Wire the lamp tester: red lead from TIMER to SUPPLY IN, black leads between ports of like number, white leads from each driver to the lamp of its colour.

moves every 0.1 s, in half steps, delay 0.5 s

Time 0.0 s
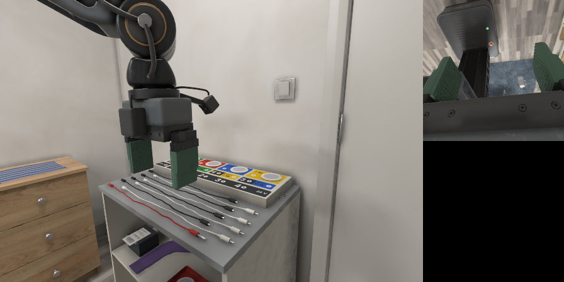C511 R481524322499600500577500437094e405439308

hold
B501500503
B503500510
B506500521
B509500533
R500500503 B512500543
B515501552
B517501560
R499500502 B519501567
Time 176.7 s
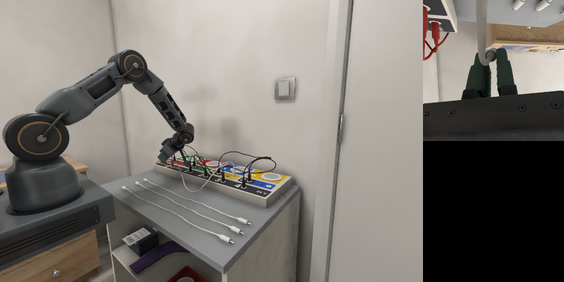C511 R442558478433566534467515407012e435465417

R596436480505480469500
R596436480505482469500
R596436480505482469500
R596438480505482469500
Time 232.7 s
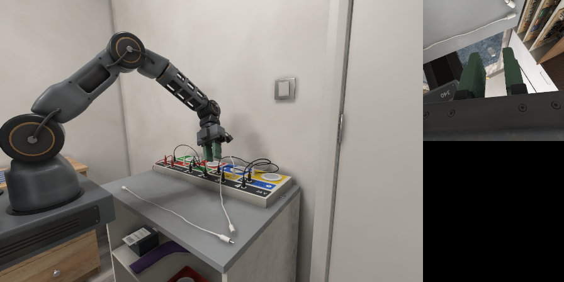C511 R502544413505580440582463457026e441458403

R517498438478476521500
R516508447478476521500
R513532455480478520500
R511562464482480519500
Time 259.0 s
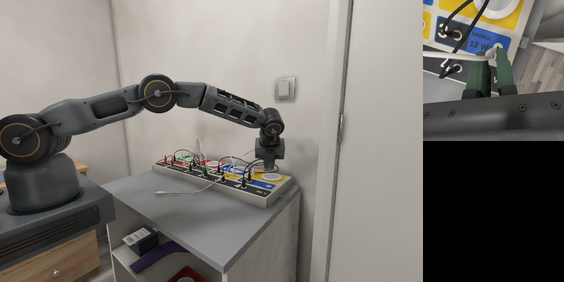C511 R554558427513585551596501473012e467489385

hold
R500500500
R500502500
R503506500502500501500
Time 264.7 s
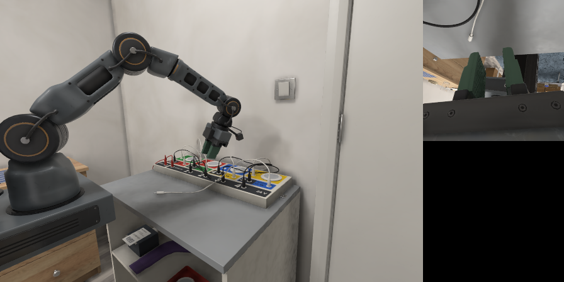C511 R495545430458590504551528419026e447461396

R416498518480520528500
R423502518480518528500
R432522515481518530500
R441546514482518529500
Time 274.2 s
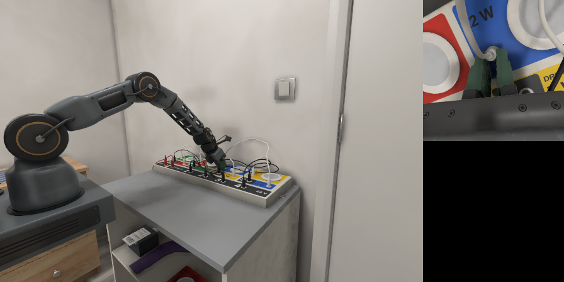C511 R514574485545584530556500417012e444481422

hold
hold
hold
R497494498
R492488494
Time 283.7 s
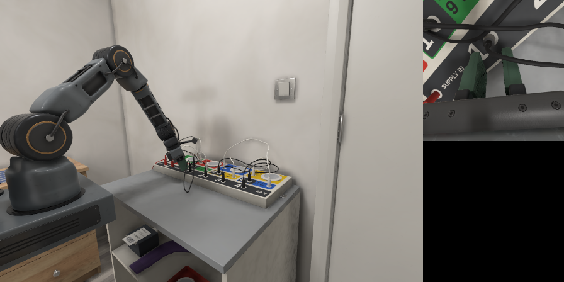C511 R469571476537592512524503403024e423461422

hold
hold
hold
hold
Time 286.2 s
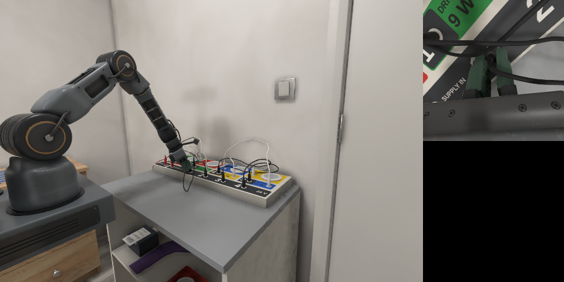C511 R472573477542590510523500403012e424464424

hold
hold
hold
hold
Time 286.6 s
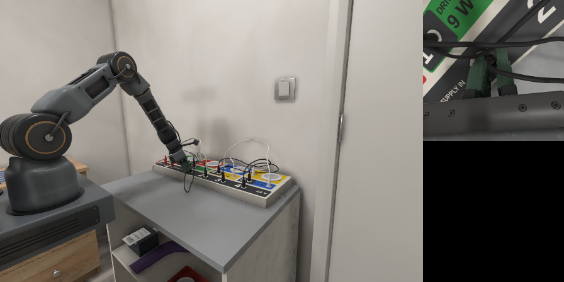C511 R472574477543590510523500403012e424465425

R497510500
R497500500
R497496500
hold
hold
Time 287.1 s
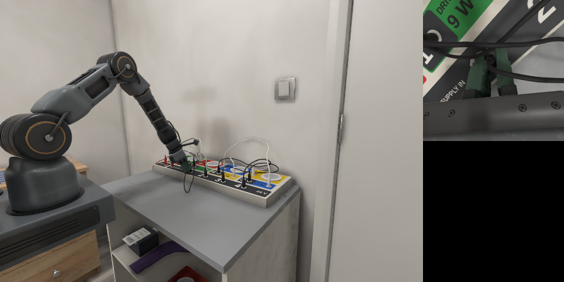C511 R472574477543590510523500403012e424465425

R497496500500500500510
hold
hold
hold
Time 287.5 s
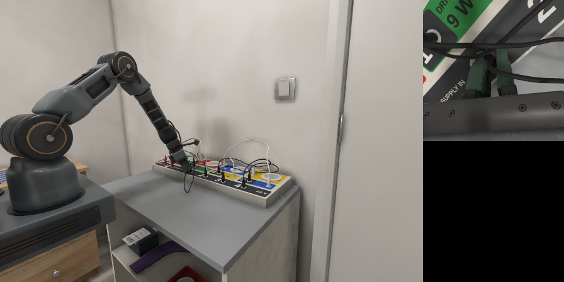C511 R472574477541591509524499403012e424464425

hold
hold
R500498500
R492480497
R484456495
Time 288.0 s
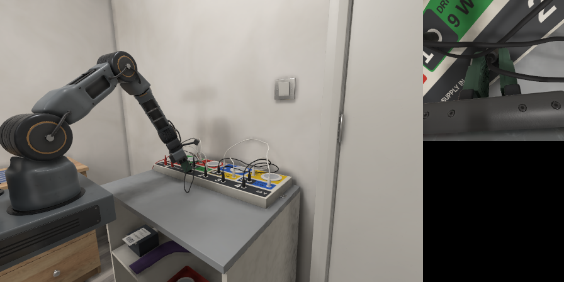C511 R471574477541591509524499403021e424464425

R479426495500492500500
R482412502500484500503
R494418523500478503500
R509442546500474503500
R518482564499470502500
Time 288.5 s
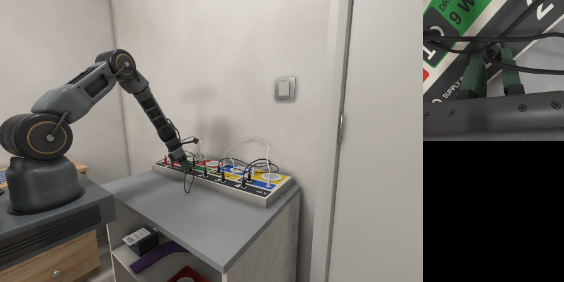C511 R470571477541591509524499403022e423463424

R518520567500470500500
R515552555500474500500
R512568538500480500500
R506564519
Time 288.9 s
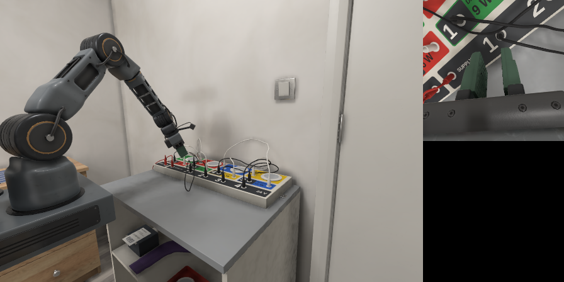C511 R468554480539591515535500406022e418453416

R501548506502496501500
R497524500
R500508500
hold
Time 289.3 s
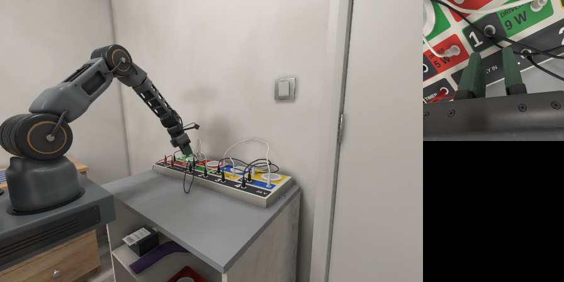C511 R471560492535591521553500415025e421460422

hold
hold
R503508502
R508514506496500502500
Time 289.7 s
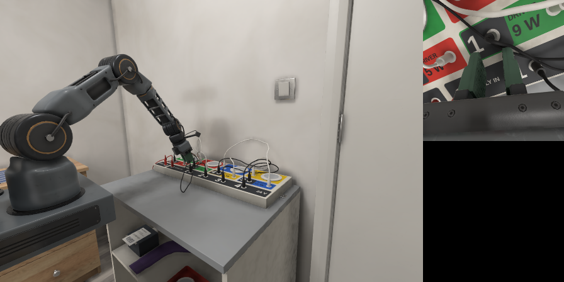C511 R471568494533591523556501417025e424466426

R513520507495500504500
R514522508496500505500
R513520507498500503500
R511516505498500503500
hold
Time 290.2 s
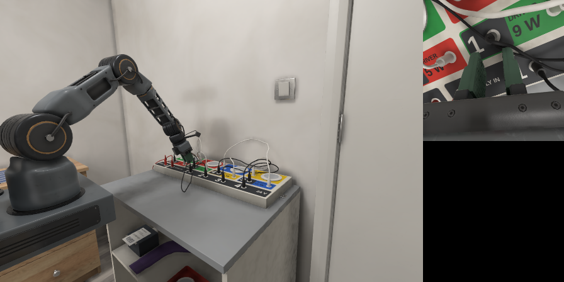C511 R472568494533591523556501417025e424466426

R504502501
hold
R500500500500500500475
hold
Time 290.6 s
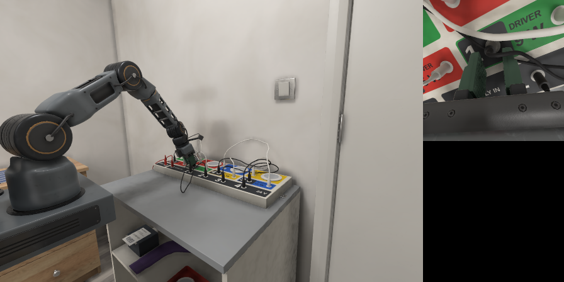C511 R474572495531593520556500417025e427471429

hold
hold
hold
hold
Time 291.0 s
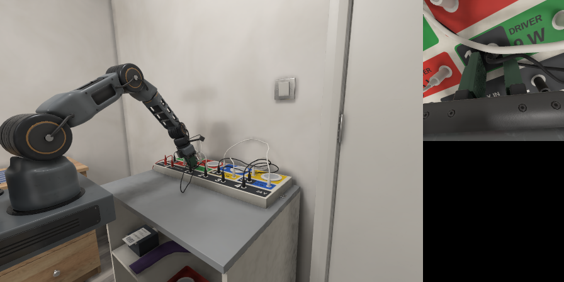C511 R475573496530593520556500417025e428473429

hold
hold
hold
R500508500
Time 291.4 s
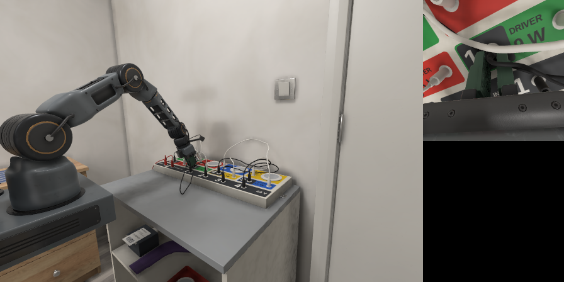C511 R475573496530593520556500417012e427472429

R500516500
R500522500
R500528500
R500528500
hold
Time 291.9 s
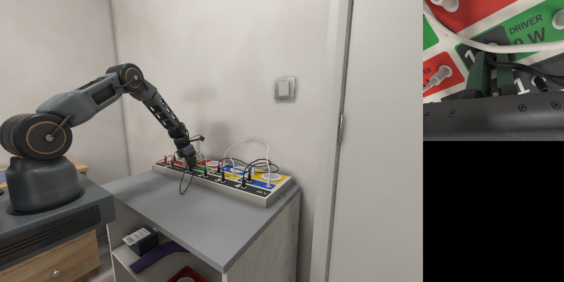C511 R475573496530593520556500417012e427472429

hold
hold
R501512498
R501500498
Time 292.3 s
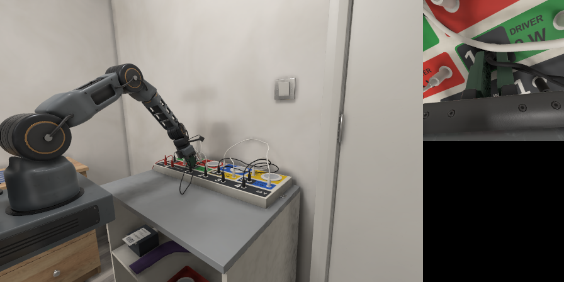C511 R475574496532592521556500417012e427473430

R501498498
hold
hold
R500498500500500500510
hold
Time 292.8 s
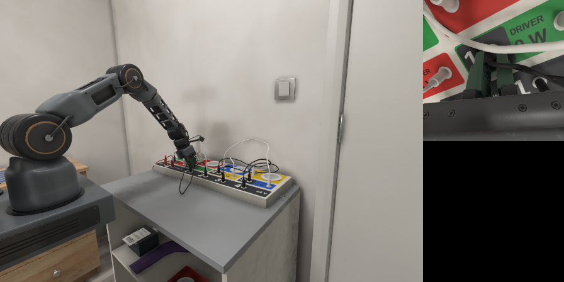C511 R475574496531593521556500417012e427473430

hold
hold
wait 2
R500496497
R496488495
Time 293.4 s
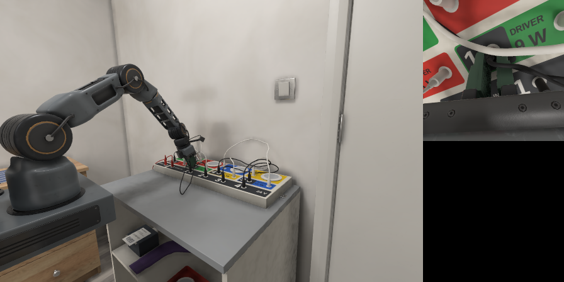C511 R475574496530593520556500417012e428473429

R490474493
R484454491
R485442489
R487438491500498500500
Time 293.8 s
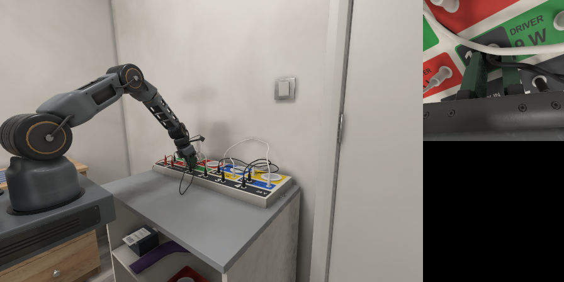C511 R475574496530593520556500417022e428473429

R486440495500496500500
R483442503501494498500
R473446510501492498503
R458446517500492500500
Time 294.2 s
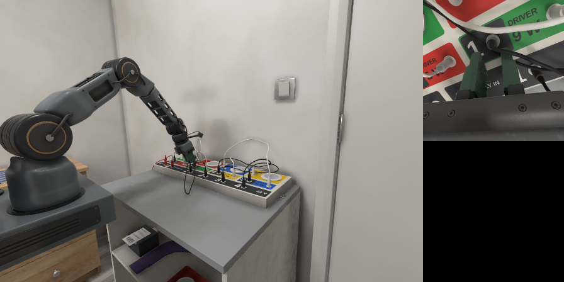C511 R473567494530593520556500417022e426468427

R448448524500494500500
R443454531501494498500
R446466540501492498500
R452478549501492498500
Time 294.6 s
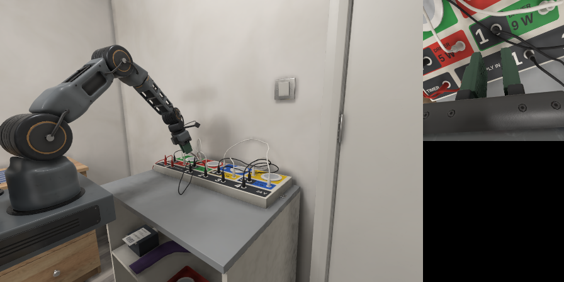C511 R470554494530593522558500419022e422460422

R461490561501494498500
R470498569501494498500
R478508578501492498500
R486520588501492498500
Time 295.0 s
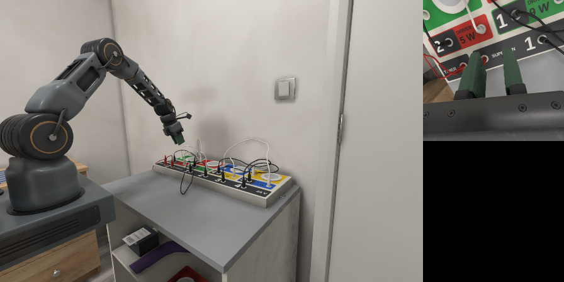C511 R459544499530592524563500422025e416455420

R492538590501492498500
R497554586503492500500
R500566572503494500500
R501572550503496500500
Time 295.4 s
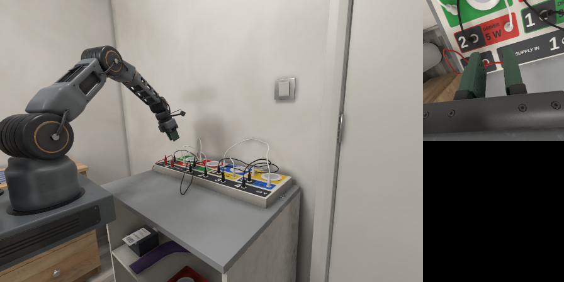C511 R451542512530592526566499425025e412459425

R503570527501496498500
R502562511
R502550501
R500536500
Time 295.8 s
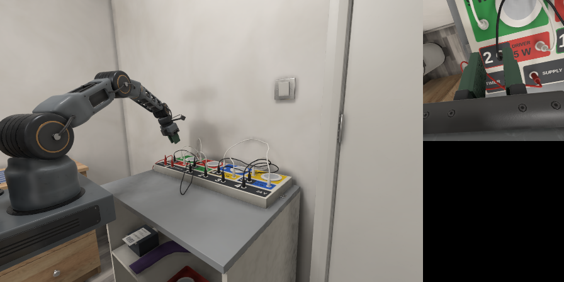C511 R449551531529592528570500429025e413476438

R501520498
hold
hold
hold
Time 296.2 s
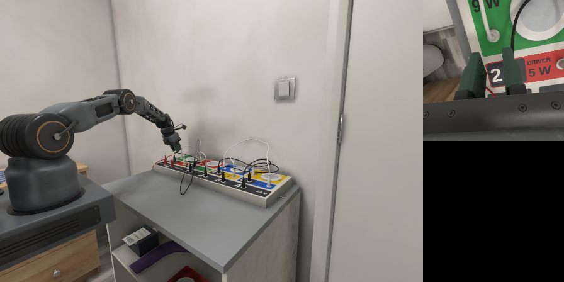C511 R450565536529591529572499430025e414492444

hold
R504504505500500500492
R509508509
R513510512
R515510513502500501500
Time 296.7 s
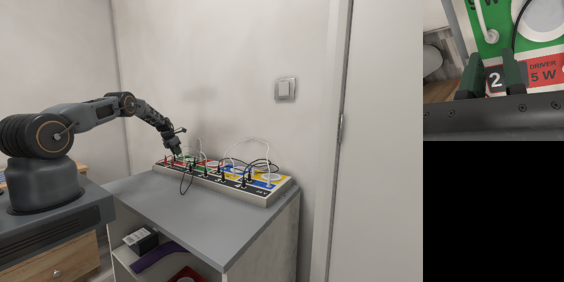C511 R450568536529591529572499430025e414494444

R512508514
R510508510
R505504506
hold
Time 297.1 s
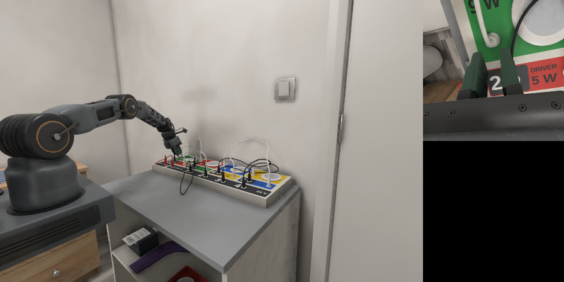C511 R451569537529591529572499430017e414496445

hold
R500500500500500500483
hold
hold
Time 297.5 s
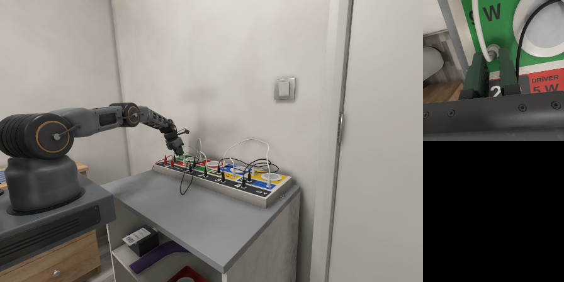C511 R453571539528591529572500430017e416504446

hold
hold
hold
hold
R502510501
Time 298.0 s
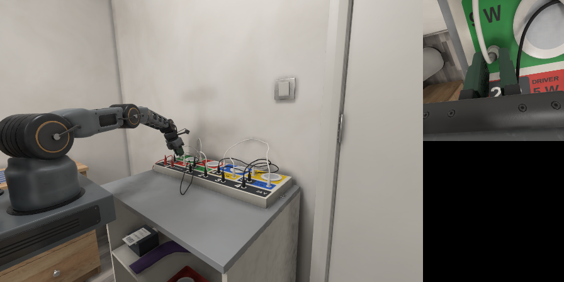C511 R453571539528591529572500430016e416505446

R502516501
R502522501
R502530501499500502500
R502536501
R503540502
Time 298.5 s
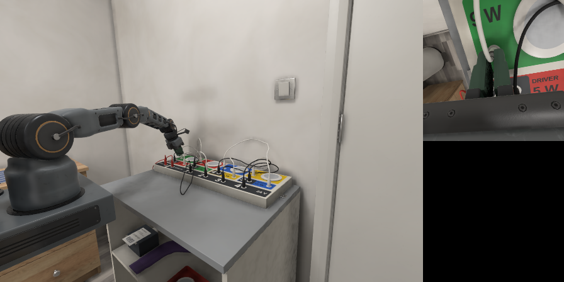C511 R453570539529591529572500430006e416505446

R504542501
hold
hold
R503522500
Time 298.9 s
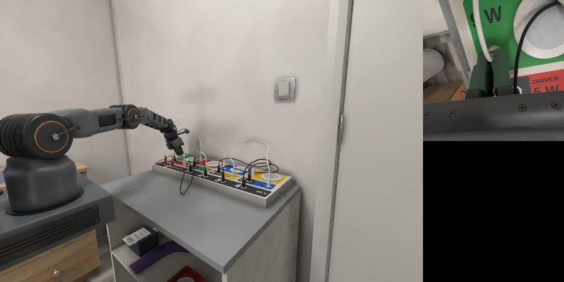C511 R453570540529591530572500430006e416506446

R503504500
R503500500
hold
hold
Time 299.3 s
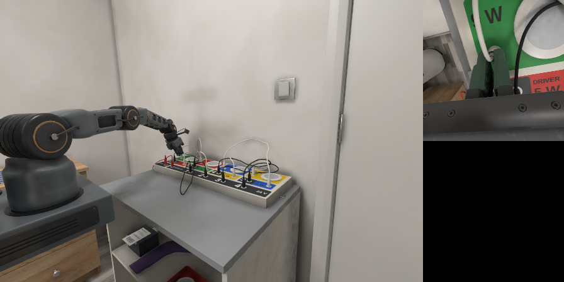C511 R453570540529590531572501430006e416507446

R503506500
R503512500
R501520498
R501528496
